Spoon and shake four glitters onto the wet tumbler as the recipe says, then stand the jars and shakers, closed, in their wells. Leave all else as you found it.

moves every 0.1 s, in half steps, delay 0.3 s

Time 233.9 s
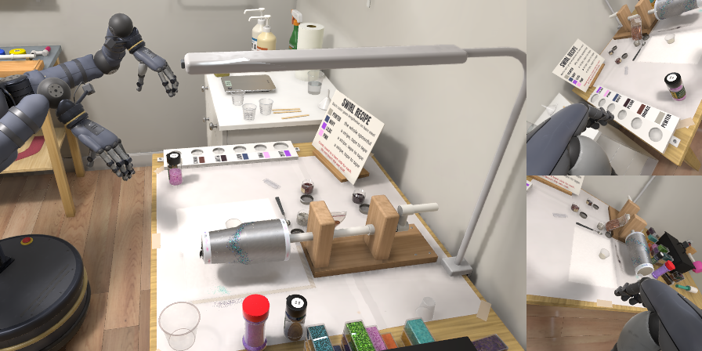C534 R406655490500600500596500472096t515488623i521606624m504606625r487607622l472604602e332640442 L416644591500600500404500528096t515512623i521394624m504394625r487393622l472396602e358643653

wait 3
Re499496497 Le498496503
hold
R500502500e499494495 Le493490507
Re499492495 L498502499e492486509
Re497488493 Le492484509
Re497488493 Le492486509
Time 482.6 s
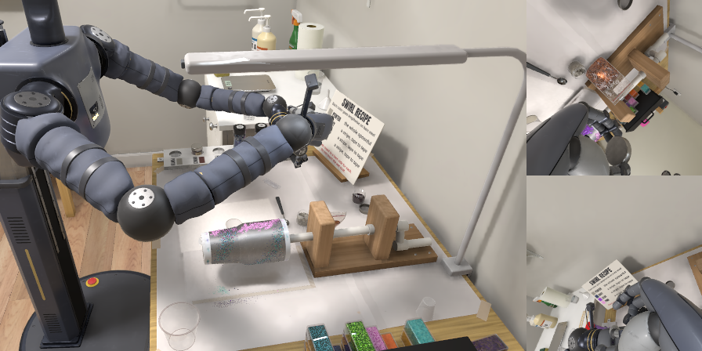C534 R528611491472520594593531521035t516512625i515581626m506543574r490540566l479539560e455613394 L529646501508463408470411534034t515480624i524431625m506431625r490458556l478459551e443647587

L512544491518502455500
L511544493518502455500
L511542493518502455500
L512542491518502455500
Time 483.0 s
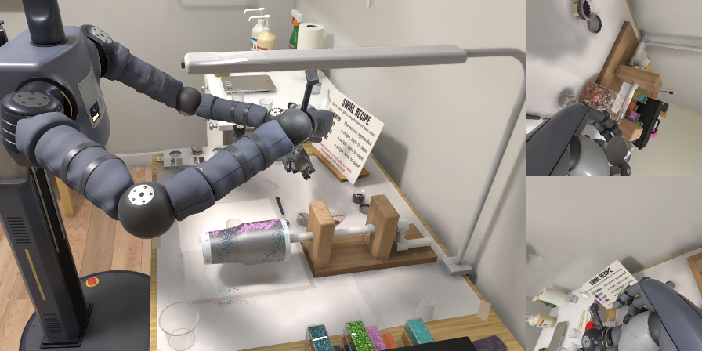C534 R528610491472521594593531521035t516512625i515581626m506543574r490540566l479539560e455613394 L532657499495475403441422523034t515480624i524431625m506431625r490458556l478459551e444650581

L511542490517502457500
L510538492515502460500
L506528494512500470500
L505516496508500479500
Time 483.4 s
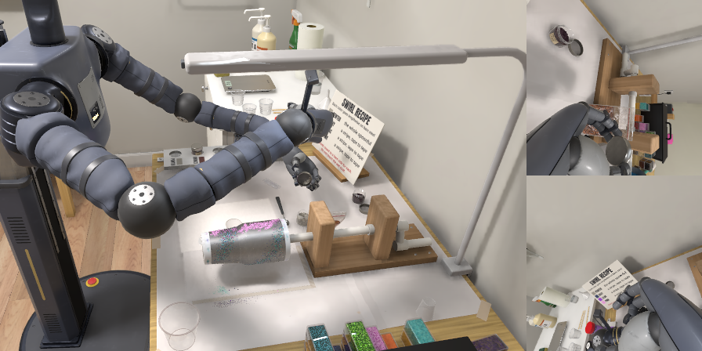C534 R528610491472521594593531521035t516512625i515581626m506543574r490540566l479539560e455613394 L534667497487491401419444516034t515480624i524431625m506431625r490458556l478459551e444653574

L501508498
L500502500502500497500
hold
hold
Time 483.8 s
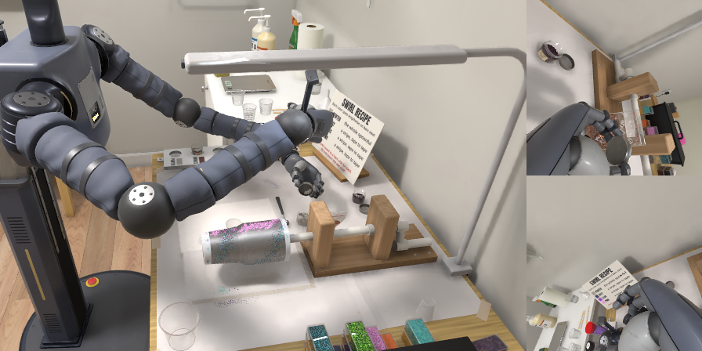C534 R528610491472521594593531521035t516512625i515581626m506543574r490540566l479539560e455613394 L535672496486499401410457513034t515480624i524431625m506431625r490458556l478459551e443654571

hold
hold
L500498500
hold
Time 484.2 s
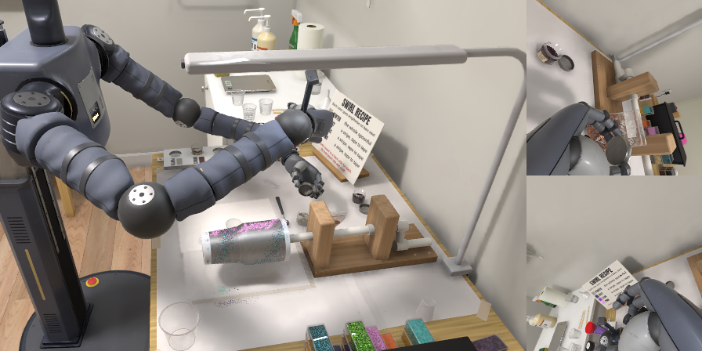C534 R528610491472521594593531521035t516512625i515581626m506543574r490540566l479539560e455613394 L535672496486500401410458513034t515480624i524431625m506431625r490458556l478459551e443654571

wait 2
L500502500504500500500
L500508500510500499500
L500514500518500497500
L501518498525500497500
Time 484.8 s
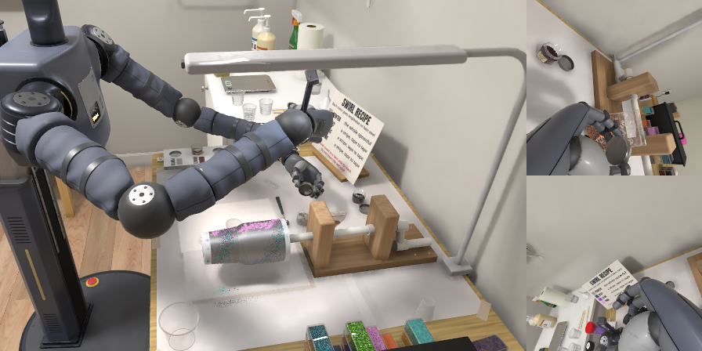C534 R528610491472521594593531521035t516512625i515581626m506543574r490540566l479539560e455613394 L535672496486500401410458513034t515480624i524431625m506431625r490458556l478459551e443654571

L500522496531500495500
L500522496533500497500
L500518496533500497500
L499514495534500495500
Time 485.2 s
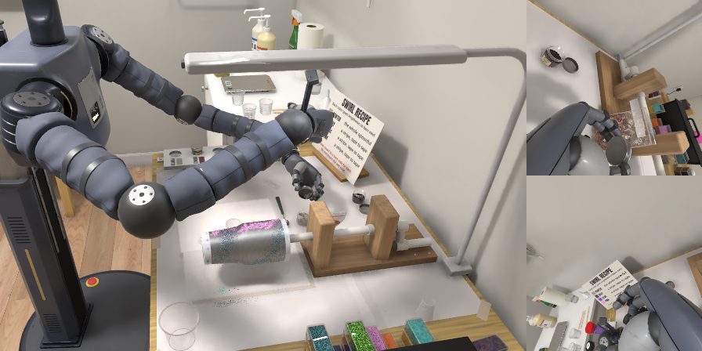C534 R528610491472521594593531521035t516512625i515581626m506543574r490540566l479539560e455613394 L535676496486516402409458506034t515480624i524431625m506431625r490458556l478459551e445651574

L499508495534500495500
L500502493531500495500
L499500490531500495500
L497500489534500495500
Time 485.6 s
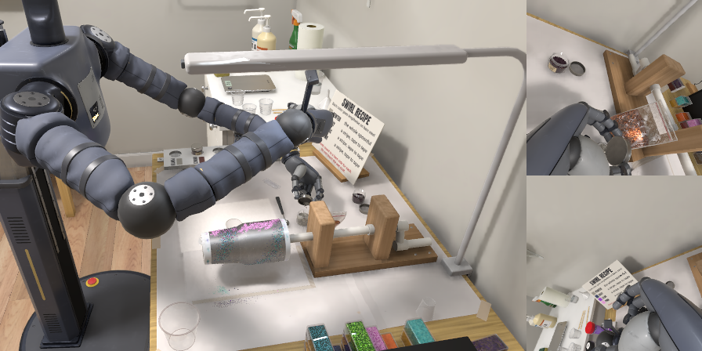C534 R528610491472521594593531521035t516512625i515581626m506543574r490540566l479539560e455613394 L535681495487541410408461496034t515480624i524431625m506431625r490458556l478459551e449645577

L496500491534500495500
L499500490533500497500
L499500490533500497500
L497500489533502497500
